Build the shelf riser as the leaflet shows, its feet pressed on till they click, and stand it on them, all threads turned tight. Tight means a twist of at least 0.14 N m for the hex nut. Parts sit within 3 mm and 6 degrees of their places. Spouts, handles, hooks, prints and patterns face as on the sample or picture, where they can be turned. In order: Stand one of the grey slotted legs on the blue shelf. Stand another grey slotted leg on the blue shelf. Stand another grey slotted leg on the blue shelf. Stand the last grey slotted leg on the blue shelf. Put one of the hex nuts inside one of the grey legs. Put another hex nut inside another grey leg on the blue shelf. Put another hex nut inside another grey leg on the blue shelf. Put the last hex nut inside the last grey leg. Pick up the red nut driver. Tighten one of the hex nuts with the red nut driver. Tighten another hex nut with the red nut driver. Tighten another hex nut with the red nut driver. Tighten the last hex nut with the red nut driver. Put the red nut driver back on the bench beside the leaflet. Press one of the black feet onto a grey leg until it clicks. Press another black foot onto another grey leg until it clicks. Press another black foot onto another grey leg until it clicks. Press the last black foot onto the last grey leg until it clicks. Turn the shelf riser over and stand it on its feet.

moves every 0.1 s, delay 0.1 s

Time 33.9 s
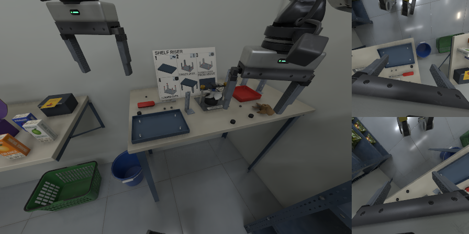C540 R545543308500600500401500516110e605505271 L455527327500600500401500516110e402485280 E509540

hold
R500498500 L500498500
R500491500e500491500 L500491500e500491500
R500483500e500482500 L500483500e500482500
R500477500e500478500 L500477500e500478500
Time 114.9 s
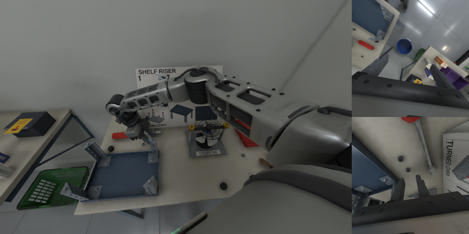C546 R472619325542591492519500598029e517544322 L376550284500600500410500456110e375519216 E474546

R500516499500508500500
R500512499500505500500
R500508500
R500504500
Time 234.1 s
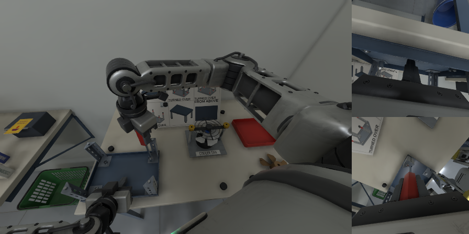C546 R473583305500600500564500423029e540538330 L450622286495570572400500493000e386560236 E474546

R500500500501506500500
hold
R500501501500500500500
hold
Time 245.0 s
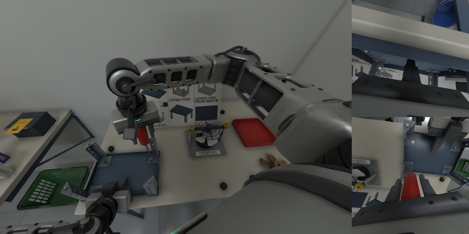C546 R473583306500600500418500442046e540534330 L450622286495570572400500493000e386560236 E474546

R499500500500457500500
R499501500500467500500
R500501500500482500500
hold
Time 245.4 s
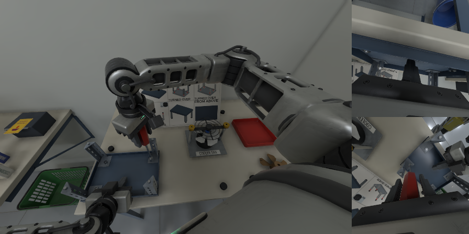C546 R473583305500600500464500407046e540534330 L450622286495570572400500493000e386560236 E474546

hold
R500500501500500500460
R500500501500500500460
R499500500500500500469
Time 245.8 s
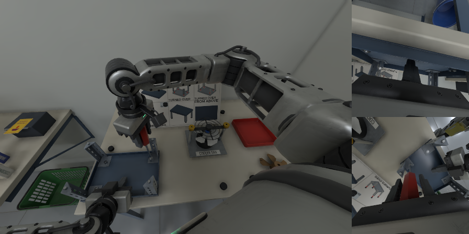C546 R473583305500600500465500406028e540534330 L450622286495570572400500493000e386560236 E474546

hold
R500500500500503500500
R500500501500516500500
R500500501500530500500
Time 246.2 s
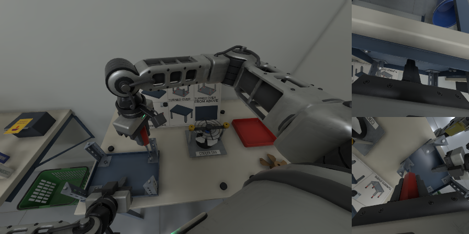C546 R473583305500600500460500408029e540534330 L450622286495570572400500493000e386560236 E474546

R500500500500541500500
R500500500500548500500
R500500500500551500500
R499500501500551500500
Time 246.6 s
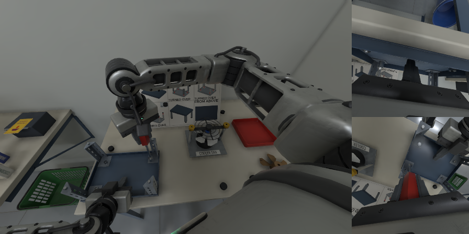C546 R473583305500600500413500451029e540534330 L450622286495570572400500493000e386560236 E474546

R499500501500551500500e499496500
R500500501500552500500
R500500500501552500500
R500500500501551500500
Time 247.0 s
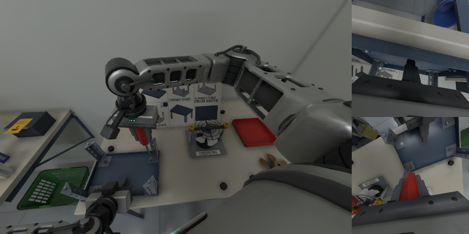C546 R473583305500600500407500537029e540534330 L450622286495570572400500493000e386560236 E474546

R500500501500551500500
R500500501500552500500
R500500501500552500500
R500500500500551500500
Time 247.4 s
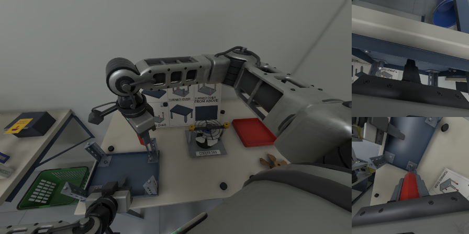C546 R473583305500600499460500592029e541534330 L450622286495570572400500493000e386560236 E474546

R500500500500551500500
R499500500500552499500
R499500501500552499500
R500500500500551500500
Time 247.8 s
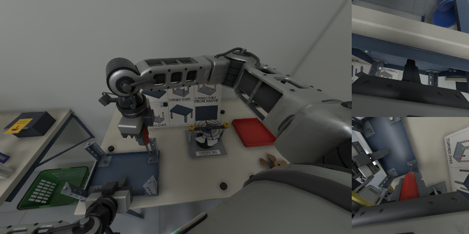C546 R473583305500600500537500593029e540535330 L450622286495570572400500493000e386560236 E474546

R500500500500551500500
R500500500500551500500
R500500500500552500500
R500500500500552500500
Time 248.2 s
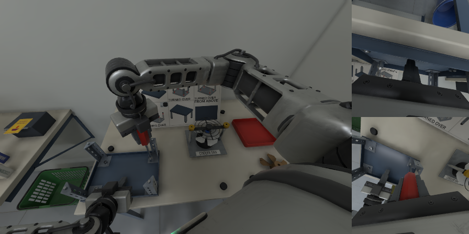C546 R473583305500600500587500548029e540536330 L450622286495570572400500493000e386560236 E474546

R500500501500551500500
R499500501500551500500
R499500501500552500500
R500500500500550500500
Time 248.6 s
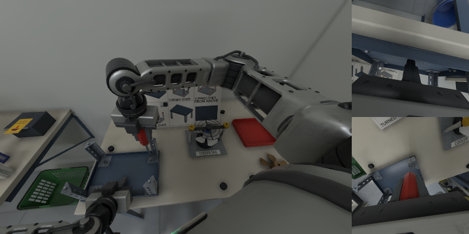C546 R473583305500600500596500472029e540537330 L450622286495570572400500493000e386560236 E474546

R500500500500543500500
R500500500500533500500
R500500500500518500500
R500500500500506500500
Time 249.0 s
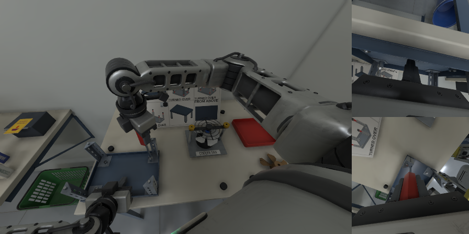C546 R473583305500600500564500423029e540538330 L450622286495570572400500493000e386560236 E474546

hold
hold
R499500501500500500517
hold
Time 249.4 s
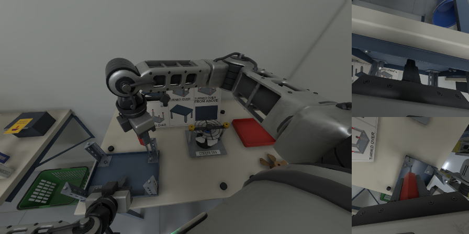C546 R473583305500600500563500422030e540538330 L450622286495570572400500493000e386560236 E474546

hold
R500500500
R500500500500491500500
R500500500500477500500
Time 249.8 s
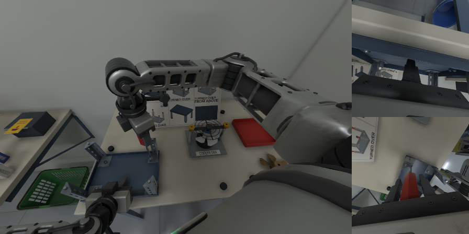C546 R473583305500600500567500426046e540538330 L450622286495570572400500493000e386560236 E474546

R500501500500464500500
R500501500500455500500
R500500500500450499500
R500500500500448499500e501495501
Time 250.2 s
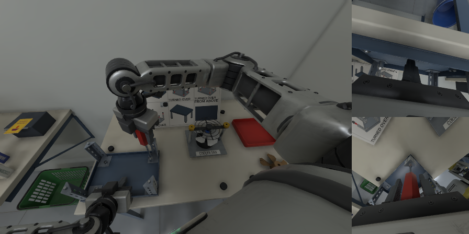C546 R473583305500600500598500481046e540537330 L450622286495570572400500493000e386560236 E474546

R499500501500448500500
R500500501500449500500
R500500500500449500500
R500500500500449500500
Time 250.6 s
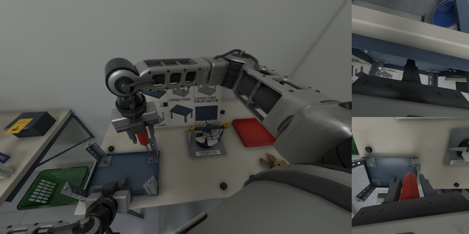C546 R473583305500600500588500548046e540536330 L450622286495570572400500493000e386560236 E474546

R500500501500449500500
R500500501500448500500
R499500500500448500500
R499501500500449500500
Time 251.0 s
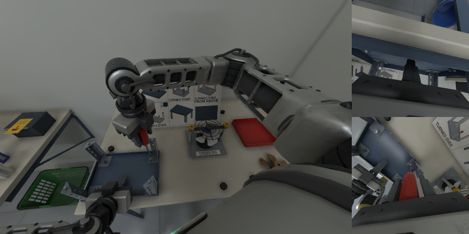C546 R473583305500600500518500598046e540535330 L450622286495570572400500493000e386560236 E474546

R500501500500449500500
R500500500500449500500
R500500500500448500500
R499500500500448500500
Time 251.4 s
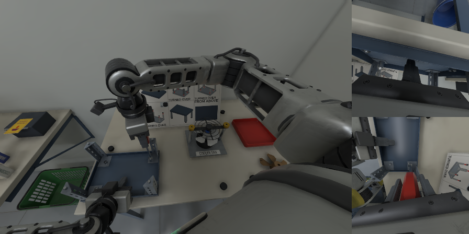C546 R473583305500600500443500582046e540535330 L450622286495570572400500493000e386560236 E474546

R499500501500449500500
R500500501500449500500
R500500500500449500500
R500500500500448500500
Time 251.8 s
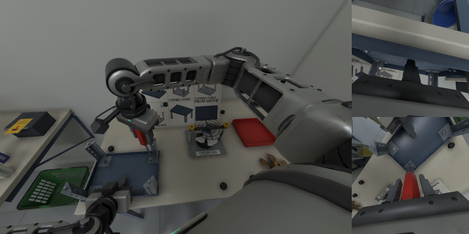C546 R473583305500600500404500527046e540534330 L450622286495570572400500493000e386560236 E474546

R500500500500448499500
R500500501500449499500
R499500501500449500500
R500500500500449500500
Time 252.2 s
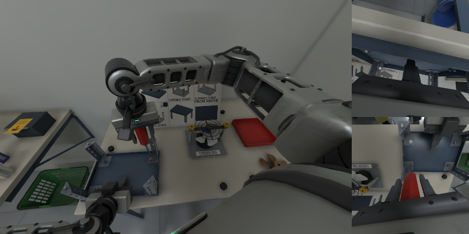C546 R473583305500600500413500451046e540534330 L450622286495570572400500493000e386560236 E474546

R500500500500453500500
R500501500500461500500
R500501500500474500500
R500500500500489500500
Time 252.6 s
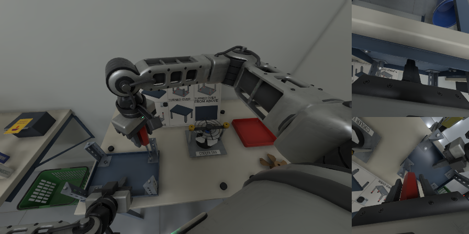C546 R473583305500600500463500407046e540534330 L450622286495570572400500493000e386560236 E474546

hold
hold
R500500501500500500460
R500500501500500500460
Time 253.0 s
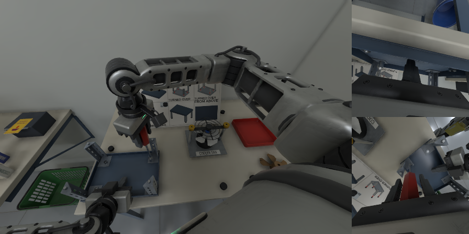C546 R473583305500600500465500406046e541534330 L450622286495570572400500493000e386560236 E474546

R499501500500500500460
hold
R499501500500503500500
R500501501500516500500
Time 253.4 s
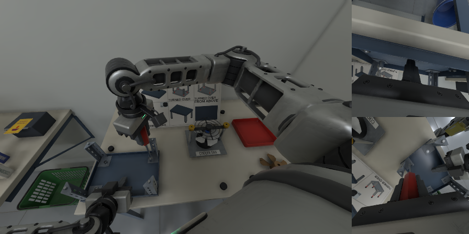C546 R473583305500600500463500407029e540534330 L450622286495570572400500493000e386560236 E474546

R500501501500531500500
R500501501500542500500e500498500
R500501500500549500500
R500501500500552500500
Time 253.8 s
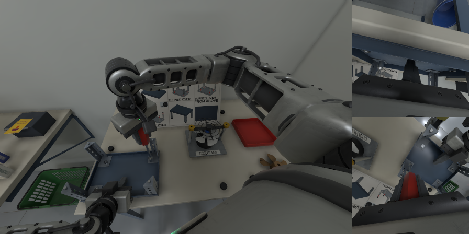C546 R473583305500600500417500444029e540534330 L450622286495570572400500493000e386560236 E474546

R500501500500552500500
R500501501500552500500
R499501501500553500500
R499501501500553500500
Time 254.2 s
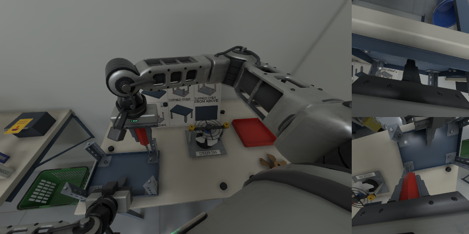C546 R473583305500600500402500520029e540534330 L450622286495570572400500493000e386560236 E474546

R500501500500552500500
R500501500500552500500
R500501501500553500500
R500501501500553500500
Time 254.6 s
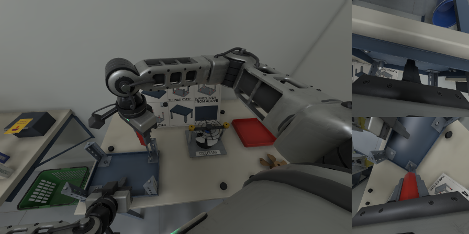C546 R473583305500600500438500579029e540535330 L450622286495570572400500493000e386560236 E474546

R500501501500552500500e500498500
R500501500500552500500
R500501500500553500500
R499501500500553500500
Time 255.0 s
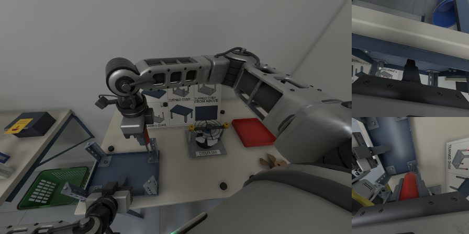C546 R473583305500600500524500597029e540535330 L450622286495570572400500493000e386560236 E474546

R499501501500552500500
R500501501500552500500
R500501500500553500500
R500501500501553500500
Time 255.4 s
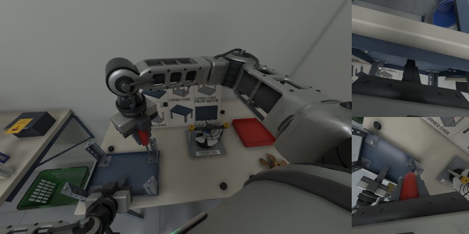C546 R473583305500600499581500559029e540536330 L450622286495570572400500493000e386560236 E474546

R500501500500551500500
R499501501500543500500
R499501501500534500500
R500501501500521500500
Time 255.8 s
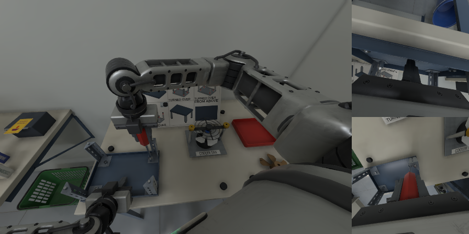C546 R473583305500600500600500494029e540537330 L450622286495570572400500493000e386560236 E474546

hold
hold
R500501500500500500500
R500501500500498500517
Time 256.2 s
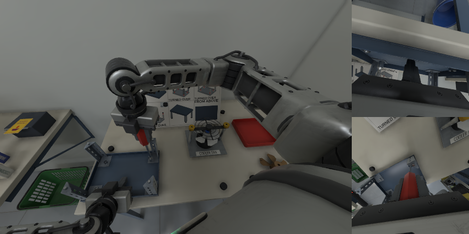C546 R473583305500600500599500484029e540537330 L450622286495570572400500493000e386560236 E474546

hold
hold
hold
hold
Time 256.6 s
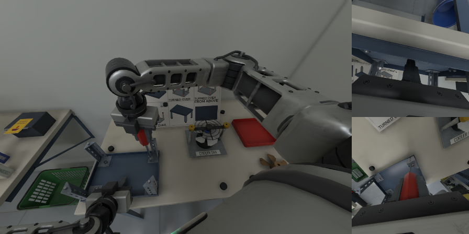C546 R473583305500600500599500485029e540537330 L450622286495570572400500493000e386560236 E474546

hold
R499500501500497500500
R499499501500484500500
R500499500500469500500
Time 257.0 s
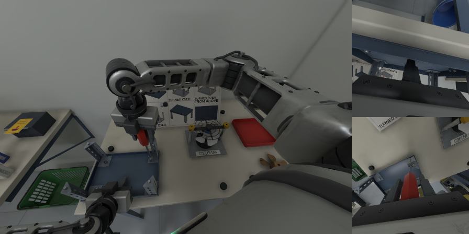C546 R473583305500600500600500502046e540537330 L450622286495570572400500493000e386560236 E474546

R500500500500457500500
R500501500500450500500
R499500501500447500500
R499500501500447500500
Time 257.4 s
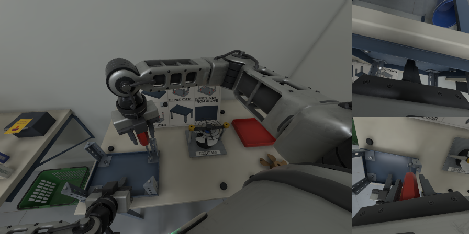C546 R473583306500600500571500571046e540536330 L450622286495570572400500493000e386560236 E474546

R500500500500447500500
R500500500500447500500
R500500500500447500500
R500501500500447500500
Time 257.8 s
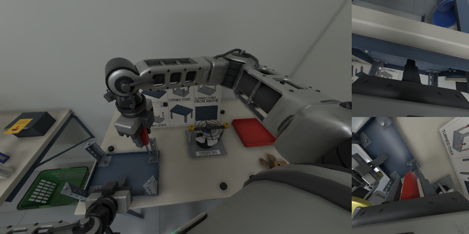C546 R473583305500600500508500600046e540535330 L450622286495570572400500493000e386560236 E474546

R500501500500446500500
R500500501500447500500
R499500501500447500500
R499500500500447500500
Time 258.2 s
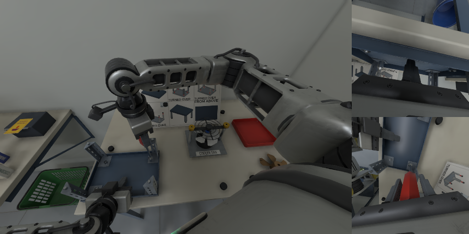C546 R473583306500600500426500567046e540535330 L450622286495570572400500493000e386560236 E474546

R500500500500447500500
R500500500500447500500
R500500500500447500500
R500500500500447500500
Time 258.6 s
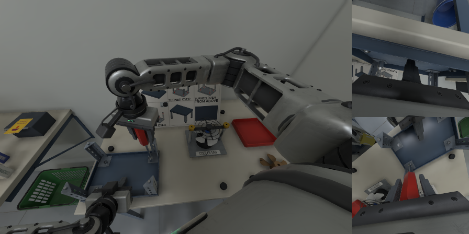C546 R473583305500600500400500492046e540535330 L450622286495570572400500493000e386560236 E474546

R500501501500447500500
R499501501500448500500
R499500501500456500500
R500500500500466499500
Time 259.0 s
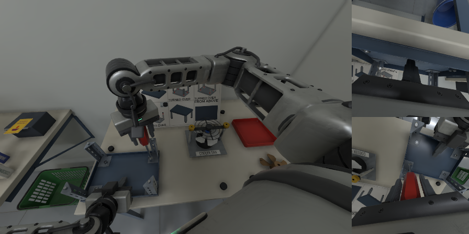C546 R473583305500600500430500429046e540534330 L450622286495570572400500493000e386560236 E474546

R500500500500481499500
R500500500500494500500
hold
hold
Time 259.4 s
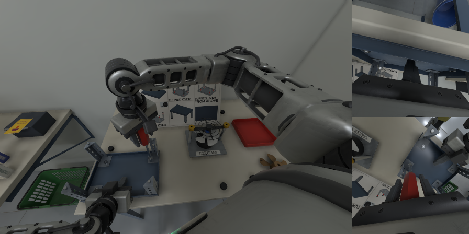C546 R473583305500600500438500421046e540534330 L450622286495570572400500493000e386560236 E474546

R499500500500500500460
R499500500500500500460
R500500501500500500460
R500500501500500500490
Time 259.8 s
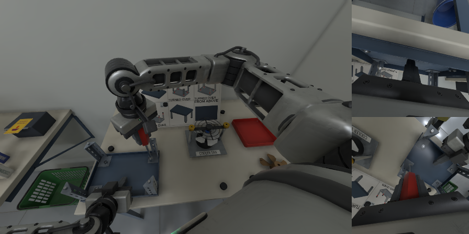C546 R473583305500600500438500421029e540534330 L450622286495570572400500493000e386560236 E474546

R500500501500500500490
R500498500500500500490
R500496500
R499492500
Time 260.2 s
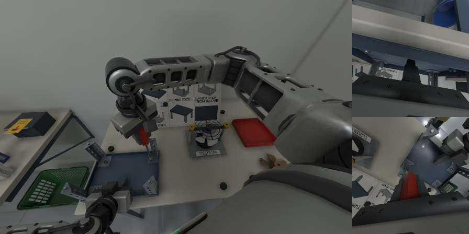C546 R473582305500600500438500421029e540534330 L450622286495570572400500493000e386560236 E474546

R498489500
R491490500
R483493499500501500500
R473496498
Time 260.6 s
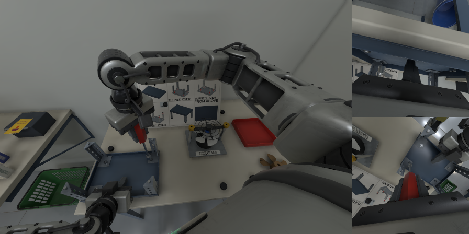C546 R469578305500600500438500422029e536532330 L450622286495570572400500493000e386560236 E474546

R465498498500501500500
R460499497500501500500
R458500497500501500500
R458500497
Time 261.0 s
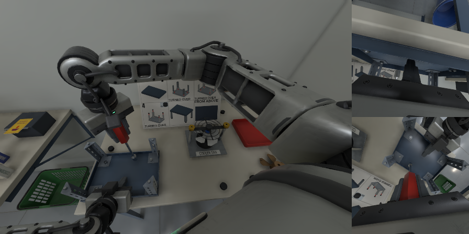C546 R450578304501600500437500423029e520531325 L450622286495570572400500493000e386560236 E474546

R458499497500501501500
R458499497501501501500
R459500498501501501500
R465501498500501501500
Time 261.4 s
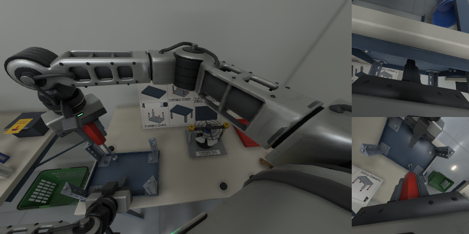C546 R432578302500600500435500424029e504529316 L450622286495570572400500493000e386560236 E474546

R473502498
R484503500
R493503500
R498502500500501500500
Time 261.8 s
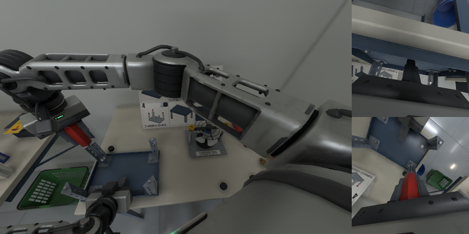C546 R426579302500600500435500424029e497529311 L450622286495570572400500493000e386560236 E474546

hold
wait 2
R500501501
R499503501
R499504500
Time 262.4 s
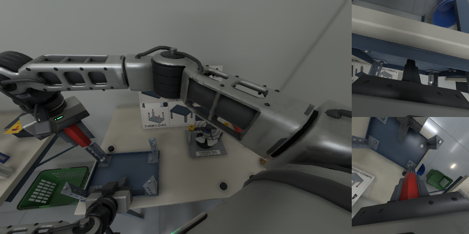C546 R426579302500600500435500424029e497529311 L450622286495570572400500493000e386560236 E474546

R500504500
R500504500
hold
R500505501
